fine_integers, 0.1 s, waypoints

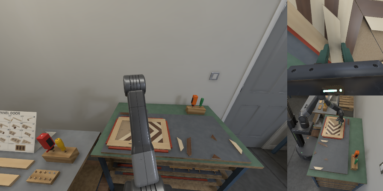R 631 100 877, 2 2 -100, -82 57 0, 30. Base. Camera -76 7 1517, 88 6 -47, 7 -100 0
63127,10041,87656,-14462,27544,163,3026,0,0,0

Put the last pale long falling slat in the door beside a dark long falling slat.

59667,16308,87156,-12362,28455,230,26,3,52,-1
